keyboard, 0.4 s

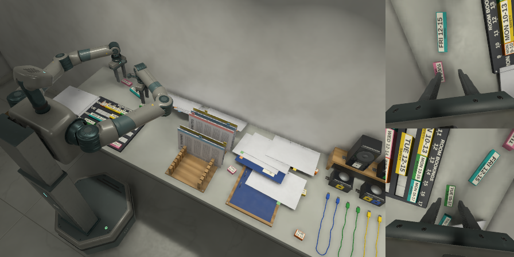R -313 1299 1326, -1 100 0, 30 0 95, 54. L -516 1298 1544, -1 100 -1, -60 -1 -80, 54. Base. Camera 1387, 1 77 63, 100 -2 0

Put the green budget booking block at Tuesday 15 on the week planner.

R> a1 w1 L> a1 w1 B -1 2 0.0
